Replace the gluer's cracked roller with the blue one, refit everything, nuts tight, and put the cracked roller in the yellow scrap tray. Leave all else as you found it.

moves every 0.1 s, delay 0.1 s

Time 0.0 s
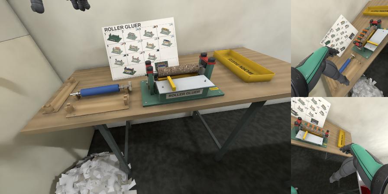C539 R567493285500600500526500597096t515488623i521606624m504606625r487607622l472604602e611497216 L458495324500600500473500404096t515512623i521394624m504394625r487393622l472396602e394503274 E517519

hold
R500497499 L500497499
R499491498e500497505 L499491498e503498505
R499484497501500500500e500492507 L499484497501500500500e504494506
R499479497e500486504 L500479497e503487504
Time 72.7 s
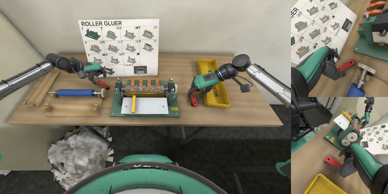C557 R563617331496600500400496495031t515515624i516579626m506544568r490541561l478539555e614564257 L435615356502600503442503419031t515485624i515421625m507457571r490459561l478459554e383557261 E500550

Rm500500505r500500502 Lm499499502
Rm500499504r500500502l501500502 Lm500499502
Rr500500502 Lr500499502l500500501
Rr500500502l501500502 Lm500500501
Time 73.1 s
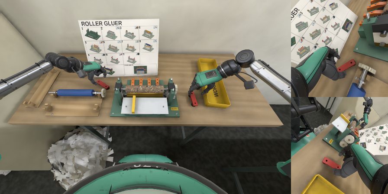C557 R563614331496600500400496495032t515514624i516579626m506543574r490541564l479539558e614564257 L435615356502600503442503419033t515486624i515420625m506456574r490461565l479461559e383557261 E500550

Rr500500502l500500502
Ri500501500
Rt500494501i499508501
Rt499485501i499517500
Rt500478499i500522498
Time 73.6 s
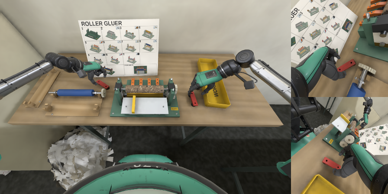C557 R563614331496600500400496495043t515507625i515588626m506543574r490541566l479539559e614564257 L435615356502600503442503419032t515486624i515420625m506456574r490460566l478461559e383557261 E500550

Rt500480498i500518497
hold
hold
hold
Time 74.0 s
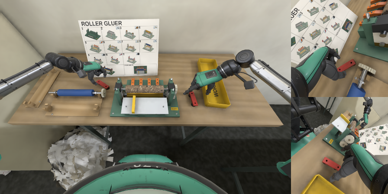C557 R563614331496600500400496495072t515487623i515606623m506543574r490541566l479539559e614564257 L435615356502600503442503419032t515486624i515420625m506456574r490460566l478461559e383557261 E500550

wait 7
R499491499t500504501i500489502 L503488498500505500500t500495500i500504500
R497483499t500510502i500484502 L505477496500511500500i500505500
R493481499t500513501i500484497 L509474493500513500500t500495500i500505500
R489484499500501499500t500512499i500488490 L513478489499513500500t500496500i500505500e498492503
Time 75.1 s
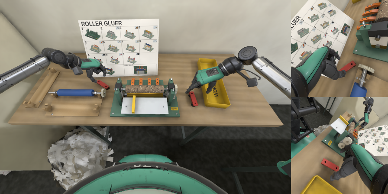C557 R561609331497600500400497496055t515497625i515590625m506543574r490541566l479539559e615563257 L438608354502600503432503427026t515481624i515425625m506456574r490460566l478461559e382555261 E500550

R485486499t500510495i501488483 L517481487499512500500t500499500i500501500e498492503
R483489498t500510488i501490486 L519482485499512500500t501492499i501508499m500500498r500500499l500500499
R482490498t501512484i502490492 L520482484500513500500t500499500i500501500m501500500r500500501l501500500
R482490498t501510487i501497498 L520482485500513501500t500492499i500509499m500500499r500500499l501500499
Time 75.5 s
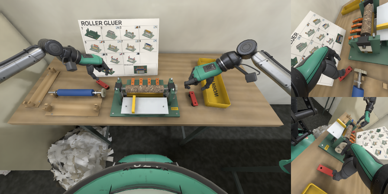C557 R556604330498600500400498496035t516510617i516577608m506543574r490541566l479539559e615563259 L444601349502600502421503438019t516477624i516429625m506456573r490460565l478461559e382553262 E500550

R482491498500501500500t501511493i501496500 L520482485499513501500t499502500i499499500m500500501r500500501l500500501
R482491498t499502500i500497500m500500499e498498506 L520482485499512500500
R483491498t500502499i500498500m500501500 L519482485499512500500i500496501
R483491498i500499500r500499500 L520482484499513500500
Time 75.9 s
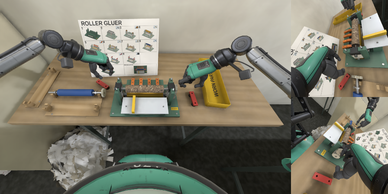C557 R547600329498600500400498497023t516519608i517571607m506543574r490541566l479539559e613563262 L454592341501600501410501456019t515477624i515429625m506456574r490460566l478461560e383552264 E500550

R482491498t501506497i501494498m500500498r500500498l500500498 L520482485500513500500
R482491498500501499500t500502499i500499500m500499500r500499500l501500500 L519484485500512500500
R482491498t500504499i500497499m500500499r500500499l500500499 L517487486499512500500
R482490498t500499501i499504501m500500501r500500502l500500501 L516492488499513500500
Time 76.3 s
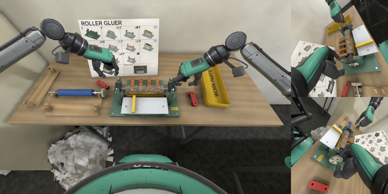C557 R539596328499600500400499498018t516523606i517569607m506543573r490540565l479539559e611563265 L462586335501600501403501474020t515478624i515428626m506456574r490460566l478461560e385552268 E500550

R482491498l500500501 L513500491500513500500
R482493499t500499501 L510507493500512500500
R483499498500501500500 L506515494499512501500
R485505498 L504519496499512501500
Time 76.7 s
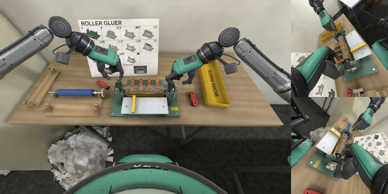C557 R532594328499600500400499499020t516522607i517572607m506543574r490540566l479539560e607565268 L466588331500600500400500493020t515478624i515428626m506456574r490460566l478461560e388554271 E500550

R491511499 L502520498500508500500
R496513500500500499500 L501518500
R500512500 L500516500500501500500
R500509499500500500500 L500514500
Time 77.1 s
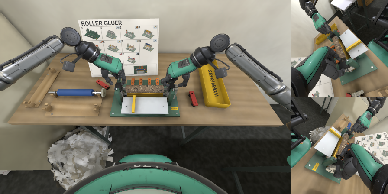C557 R529598327500600500400500499020t516523607i517572607m506543574r490540566l479539560e606567269 L467596331500600500400500500020t515478624i515428626m506456574r490460566l478461560e389557271 E500550

R500508499 L500508500
R500508500 L500502500
R500508500
R500508500
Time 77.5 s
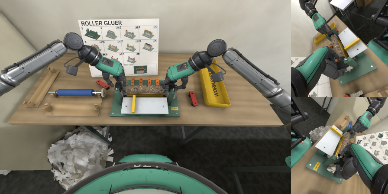C557 R529602327500600500400500499020t516523607i517572607m506543574r490540566l479539560e606568268 L467598331500600500400500501020t515478624i515428626m506456574r490460566l478461560e389558271 E500550

hold
hold
R500501500
hold
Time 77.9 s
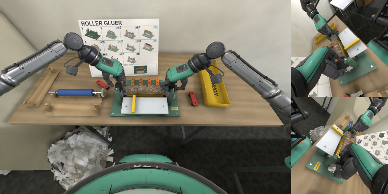C557 R529603327500600500400500499020t517523606i517572607m506543574r490540566l479539560e606568268 L467598331500600500400500501020t515478624i515428626m506456574r490460566l478461560e389558271 E500550

Rt500503500i500498500 Lt500498501i499503500
Rt500505500i500495500 Lt500496501i499506500
Lt500495500i500506500
Rt500503500i500495500 Lt500494500i500507500
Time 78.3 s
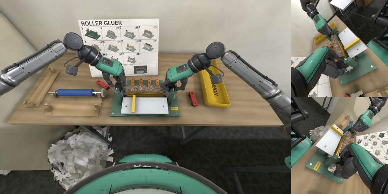C557 R529603327500600500400500499015t517526606i517569607m506543574r490540566l479539560e606568268 L467598331500600500400500501016t515475625i515432626m506456574r490460566l478461560e389558271 E500550

Ri501495500 Lt500494500i501507500
Rt500501500i500498500 Lt500498499i500503499
Rt499500500 Lt501495498i501507498m500500499r500500499l501500499
Ri500498499r500500499l500500499 Lt501490497i502511496m500500497r500500497l501500497
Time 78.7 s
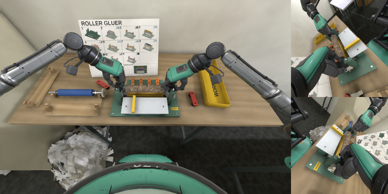C557 R529603327500600500400500499013t518527606i517566608m506543574r490540566l479539560e606568267 L467598331500600500400500501012t515473624i515435626m506456574r490460566l479461560e389558271 E500550

Rt500503499i501495498m500500497r500500497l500500497 Lt501488497i502512496
Rt500504498i501494497l501500497 Lm500500497r500500497l501500497
R500499500m500500497r500500497 L499499500m500500497r500500497l500500498
R500494500t500504499i501494498m500500497r500500497l501501497 L499493500m500500497r500500497l500500498
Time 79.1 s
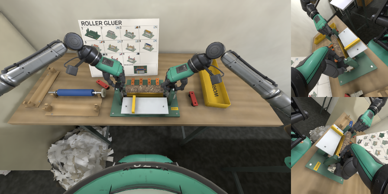C557 R529603327500600500400500499011t518528606i518565607m506544571r490540564l479539557e606568267 L467598331500600500400500501011t515472624i515436625m506456571r490460563l479461557e389558271 E500550

R500487500t500502500i501496499m500500497 L500487500m500500497r500500497l500500498
R500484500m500500497r500500497 L500484500
R500484499m500500497l500501498 L500483499m500500497r500499497l500499498
R500484500i500496499r499501498 L500483499e498491503
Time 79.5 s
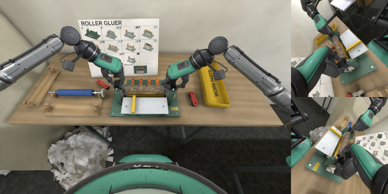C557 R529598327500600500400500499011t518528606i518565608m506544568r491540560l479540554e606567268 L467593331500600500400500500011t515472624i515436625m507456567r490460560l479460554e389556272 E500550

R501484500 L498483499m500500497l500499498
R502479498 L488487498m500500497r500499498l500499498
R504477495 L477493495
R513493487 L466507492
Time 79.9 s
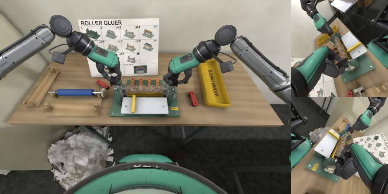C557 R530590327500600500400500499011t518528606i517565608m506544566r490541559l479541553e606565269 L463587330500600500400500501011t515472624i515436625m507456564r490459557l478459552e387553271 E500550

R522515479 L459521490m500499499r499498499
R526530476 L456528489
R526536476 L456529489
R525538477 L455529490
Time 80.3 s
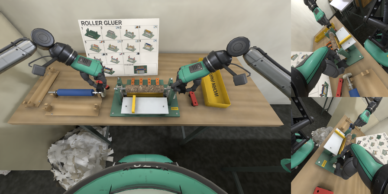C557 R540599317500600500400500499011t518528606i517565608m506544566r490541559l479541553e616562256 L444597326500600500400500500011t515472624i515436625m507455562r490457556l478459551e378550257 E500550

R525539477e518483469 L455529490
R524540479e514482474 L456530490
R522540481 L460530491500500501500
R515536486 L471530493
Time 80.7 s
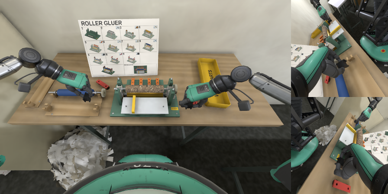C557 R550617308499600500400499499011t518528606i517565608m506544566r490541559l479541553e622555245 L426611322500600500400500500011t515472624i515436625m507455562r490457556l478459551e375547248 E500550

R508530493 L484530496
R502521498 L494524498
R500514500 L498516500
R500507500 L500507500
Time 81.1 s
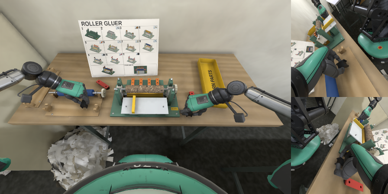C557 R552627306499600500400499499011t518528606i517565608m506544566r490541559l479541553e622558243 L421621321500600500400500500011t515472624i515436625m507455562r490457556l478459551e375549248 E500550

hold
hold
L500500500
Rt499501499i500497499m500500501l500500501 Lt501492498i501509498
R500499500t500501500i500499500m500500501l500500501 L500499500t500497499i500503499
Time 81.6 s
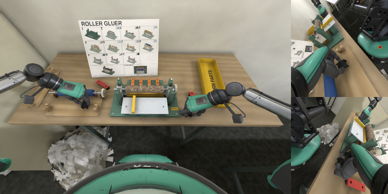C557 R552627306500600500400500499011t518528606i517565608m506544566r490541559l479541553e622558243 L421622321500600500400500500011t515472624i515436625m507455562r490457556l478459551e375549248 E500550

Rt500499500i500501500m500500499l500500499 L500498500t500501500i500499500
Rt500498500i500501500m500500499l500500499 Lt500501500i500499500
R500499500t500498500i500502500 Lt500502500i500498500
R500498500t500497500i500502500 L500499500t500502500i500498500
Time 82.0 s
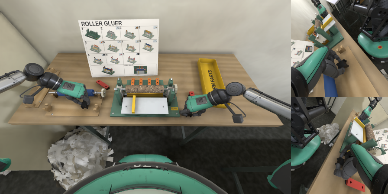C557 R552627306500600500400500499013t518526607i517566609m506544566r490541559l478541553e622558243 L421621321500600500400500500014t515474624i515434625m507455562r490457556l478459551e375549248 E500550

R500496500t499495500i499506499m500500502r500500501l501500501 L500495500t500505500i500494500m500501502r500501501l500501501
R500486499t499495500i499506499m500500505r500499504l501498503 L500482500t500510500i500489500m500501506r500501502l500501504
R500474499m500500506r500499505l500499503 L500470500t500510500i500489500m500501508r500502506l500501503
R500468499m500500505r500499504 L500477499i500493500m500501507r500501504l501501506
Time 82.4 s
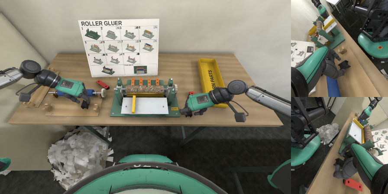C557 R553621306500600500400500499022t517521607i516573608m506543570r490540562l478540555e623555243 L421614321500600500400500500027t515482624i515423625m507456568r490459559l478460554e374547247 E500550

R500470500m500500504l500500502 Lm500500506
R499482501r500500502 Lr500502503l501501504
R500494500l501500502 L500500501r500502503
Lr500501503
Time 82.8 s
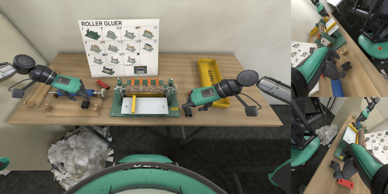C557 R552613306500600500400500499023t517520607i516573608m506543574r490540565l478540557e624551243 L421612321500600500400500500032t515485624i515421625m507457573r490460563l479461559e374546247 E500550

Rr500500501l500500502
hold
Lt500503501i501496501m499500505
Rl501499501 Lt500511501i503487501m498495523r500500501
Lt500520500i505479500m498471544r500499501
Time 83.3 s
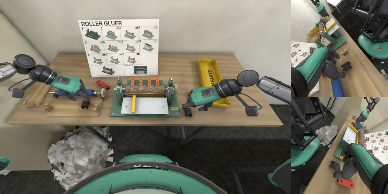C557 R553613306500600500400500499023t517520607i516573608m506543574r490540566l478539560e624551243 L421612321500600500400500500038t515490625i516416626m505457582r490461565l479461559e374546247 E500550

Lt500522498i504482499m501446544r500499501
Lt500516498i502488498m503448527
Li504494498m501463507
Lm500484500
